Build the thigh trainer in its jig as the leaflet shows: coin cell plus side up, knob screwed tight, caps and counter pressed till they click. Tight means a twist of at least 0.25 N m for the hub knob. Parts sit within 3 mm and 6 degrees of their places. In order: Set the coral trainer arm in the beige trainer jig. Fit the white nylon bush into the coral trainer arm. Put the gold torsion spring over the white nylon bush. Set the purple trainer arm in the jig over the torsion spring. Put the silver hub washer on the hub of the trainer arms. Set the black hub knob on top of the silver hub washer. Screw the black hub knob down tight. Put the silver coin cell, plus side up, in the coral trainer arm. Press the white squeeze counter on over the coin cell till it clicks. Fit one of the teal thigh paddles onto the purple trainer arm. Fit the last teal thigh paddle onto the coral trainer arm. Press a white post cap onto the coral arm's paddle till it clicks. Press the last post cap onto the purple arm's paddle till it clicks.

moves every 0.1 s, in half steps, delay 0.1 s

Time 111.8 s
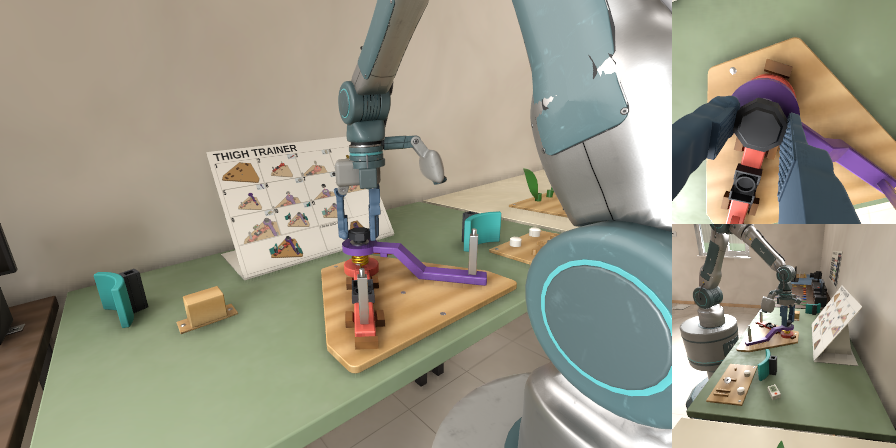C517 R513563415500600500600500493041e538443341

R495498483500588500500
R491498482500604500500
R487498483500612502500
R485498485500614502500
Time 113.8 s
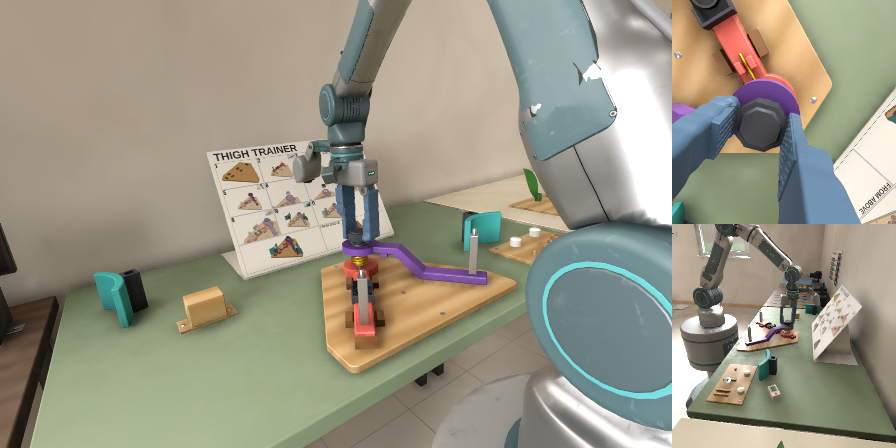C517 R504563419500600499438501579041e534446346

R520498504502614500500
R520498502502612500500
R517498497502598500500
R513498496502578500500
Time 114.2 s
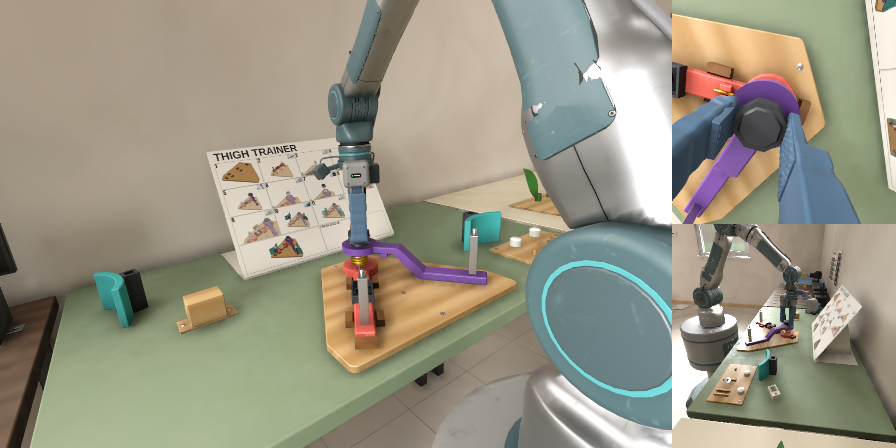C517 R508563420500600499514501599041e536446346

R507498497502546500500
R502498498502520500500
hold
hold
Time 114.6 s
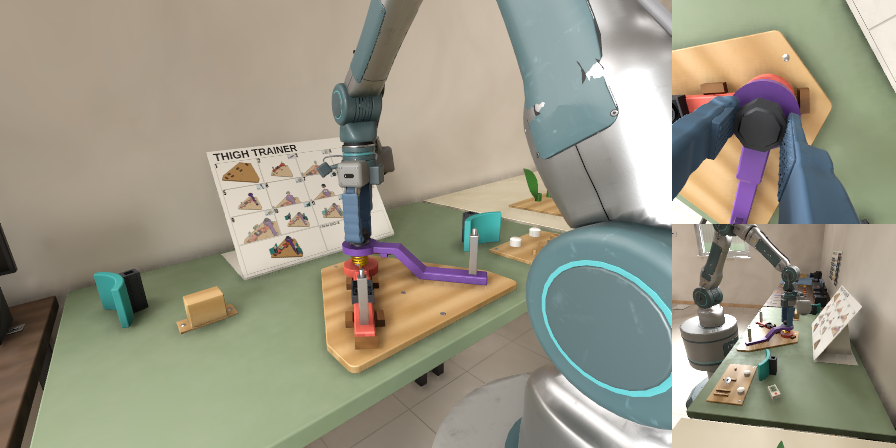C517 R509563420500600500539500592041e536445345

R500498500500506500512
hold
hold
hold
hold
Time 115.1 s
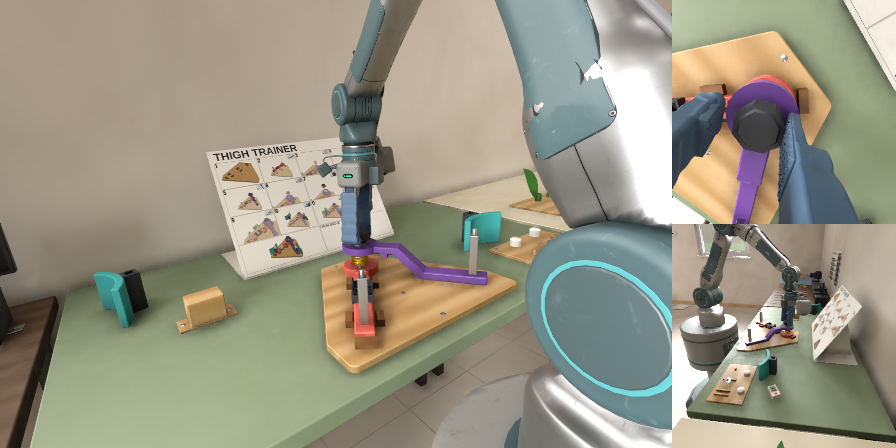C517 R509563420500600500541500591053e536445345

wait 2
R502498500
R504492503
R504468503
R508444500502498500500
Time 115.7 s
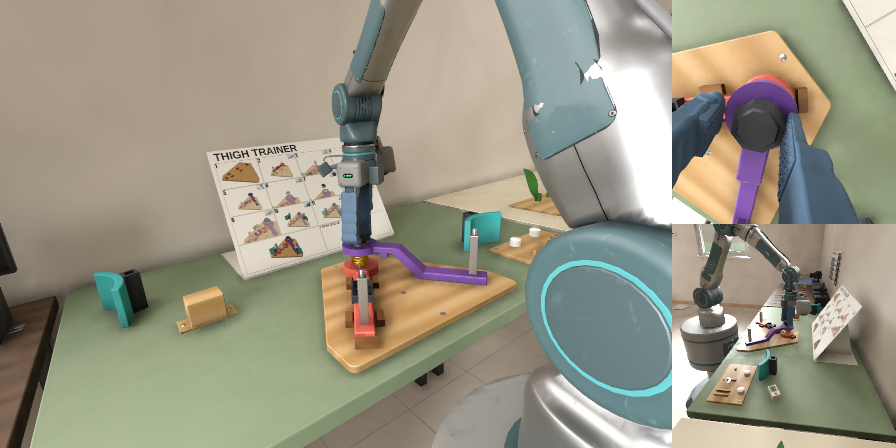C517 R510563420500600500541500591053e537446346

R540440502504496509500
R576454509507494518485
R603472514508492524500
R611488516509490524500
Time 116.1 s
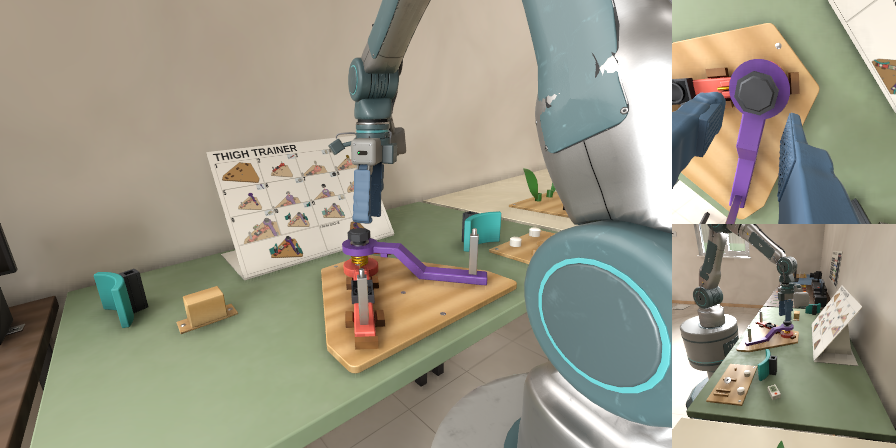C517 R517552422494600502539500592052e543442339

R615496517509490524500
R615498515508492522500
R617498515506490522500
R615500515504490521500
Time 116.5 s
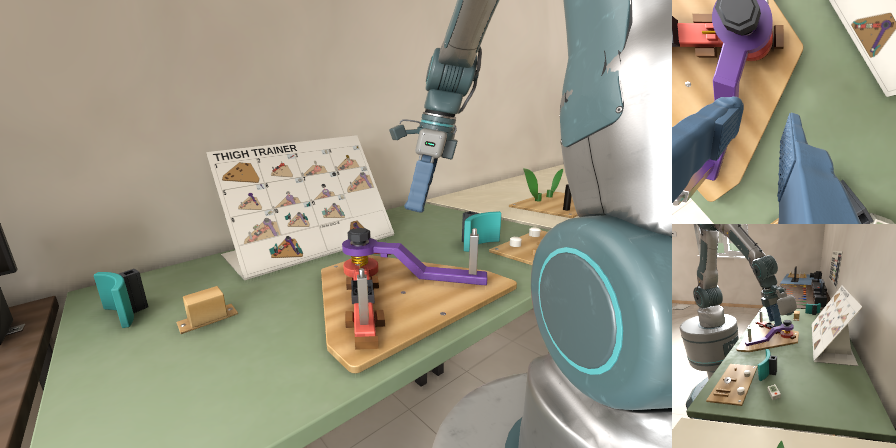C517 R541551425475597507533502594038e554441338

R615500515502490521500
R614504512502488523500
R612506512501488525500
R612508512499488526500
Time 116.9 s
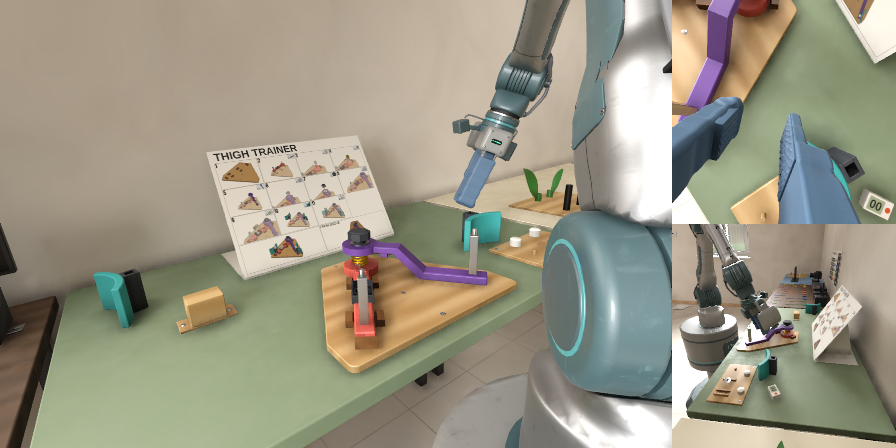C517 R565551429458591506525505597038e567445346

R610510511499486528500
R610516509498486530500
R608522509498486532500
R604530510497486534500
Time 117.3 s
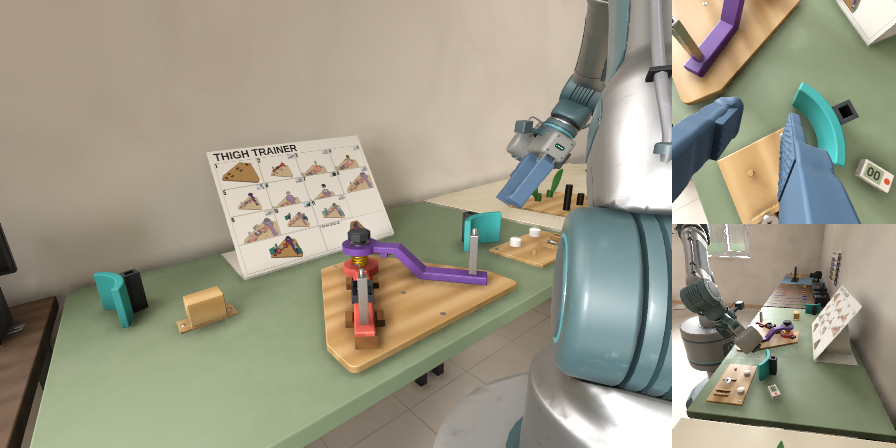C517 R589554432440580500514510599038e586458359

R592546510497486534500
R574560506498488530500
R542560502500494518500
R515552499500498508500
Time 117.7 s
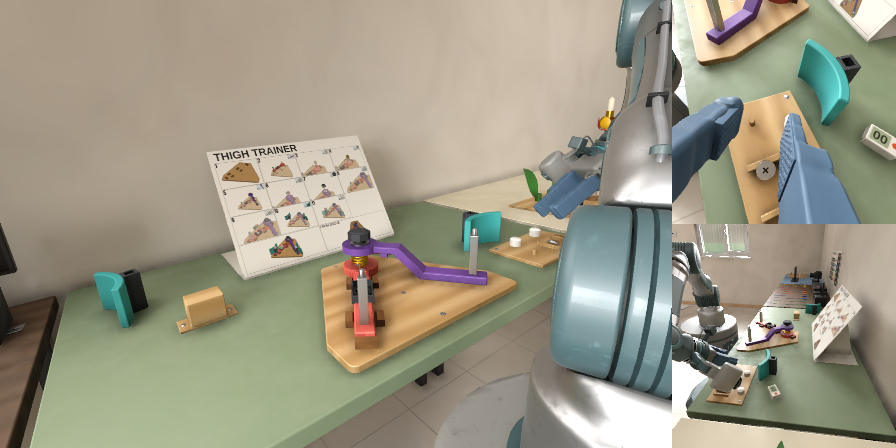C517 R609563435423563492501513599038e606483371

R498528498
hold
hold
hold
